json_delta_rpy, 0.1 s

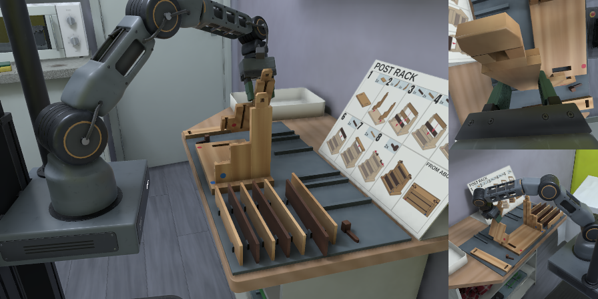R 514 263 171, 5 -45 -89, -99 -12 0, 49. Base. Camera 307 -706 457, 9 90 -42, 99 -11 -2

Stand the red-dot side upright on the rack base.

{"arm": {"position": {"x": -10.8, "y": 1.2, "z": 3.5}, "rotation": {"roll": -3.9, "pitch": -0.5, "yaw": -0.2}, "grip": 0.42}}
